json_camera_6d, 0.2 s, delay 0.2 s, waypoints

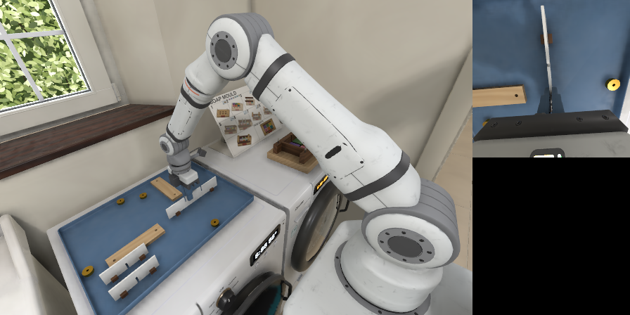R -172 139 778, 8 84 54, 73 32 -60, 3. Base. Camera 1424, -7 -84 -54
{"arm": {"position": [-0.172, 0.139, 0.778], "rotation": [0.674, -0.441, 0.593, 0.735, 0.316, -0.600], "gripper": 0.003}, "base": [0.000, 0.000, 0.000]}

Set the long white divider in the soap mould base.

{"arm": {"position": [-0.167, 0.088, 0.751], "rotation": [0.671, -0.440, 0.597, 0.738, 0.318, -0.595], "gripper": 0.000}, "base": [0.000, 0.000, 0.000]}
